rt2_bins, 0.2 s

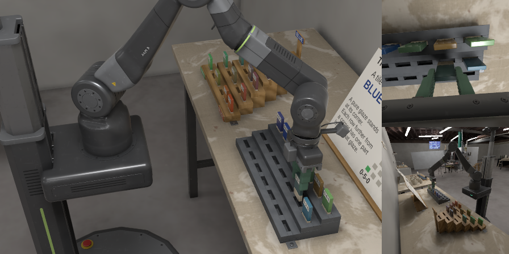R 517 -326 933, 1 0 -100, 1 -100 0, 35. Base. Camera 88 -1206 1802, 14 79 -59, 98 -20 -3

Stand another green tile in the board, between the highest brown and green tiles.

0 130 147 150 128 128 128 255 128 128 128
